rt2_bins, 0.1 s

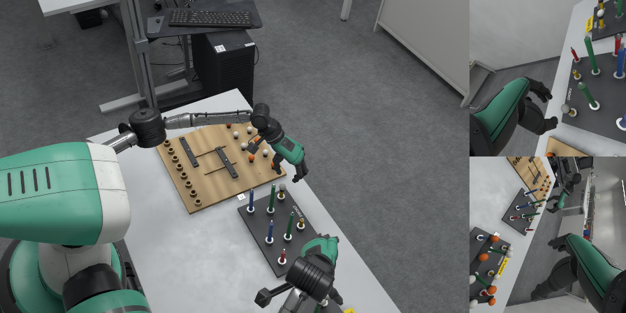R 540 -309 329, 46 -27 -84, 31 94 -13, 96, tips 15 -12 123, 21 106 124, 4 106 125, -13 107 122, -28 104 102. L 696 82 117, 0 -2 -100, -62 79 -2, 38, tips 15 -20 124, 24 -73 125, 7 -74 125, -10 -40 66, -21 -39 60. Base. Camera 180 -571 1211, 29 56 -78, 89 -45 1

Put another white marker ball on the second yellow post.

0 128 128 128 128 128 128 0 128 128 128 128 128 128 128 128 128 128 128 128 128 128 128 131 145 126 128 128 133 154 128 128 128 128 128 128 128 128 128 128 128 128 128 128 128 128 128 128
